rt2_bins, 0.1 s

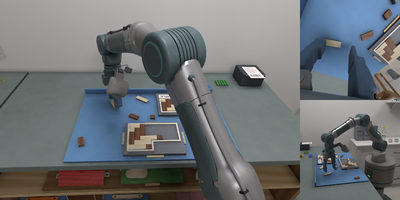R 628 153 58, -18 -3 -98, -97 -13 18, 63. Base. Camera -37 245 597, 75 -26 -61, -30 -95 4

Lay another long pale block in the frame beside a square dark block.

0 133 130 125 127 128 131 75 128 128 128
